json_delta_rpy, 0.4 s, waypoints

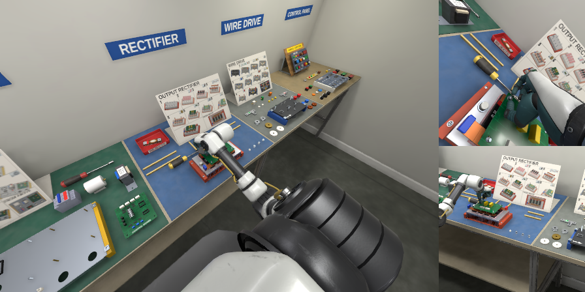R 505 -319 80, 7 1 -100, 98 19 7, 7, tips 18 31 106, 18 62 107, 7 44 68, -10 42 59, -22 40 53. Base. Head -40 48. Camera 52 -55 699, 51 -43 -74, -64 -77 0

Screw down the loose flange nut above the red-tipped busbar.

{"arm": {"position": {"x": 0.4, "y": 3.0, "z": -1.0}, "rotation": {"roll": 1.0, "pitch": -0.5, "yaw": 40.2}, "thumb": {"thumb_x": 0.0, "thumb_y": 0.0, "thumb_z": 0.6}, "index": {"index_x": 0.0, "index_y": 0.1, "index_z": 0.0}, "middle": {"middle_x": -1.0, "middle_y": -1.0, "middle_z": 5.0}, "ring": {"ring_x": 0.0, "ring_y": -0.6, "ring_z": 4.2}, "little": {"little_x": 0.4, "little_y": -0.6, "little_z": 4.2}}}
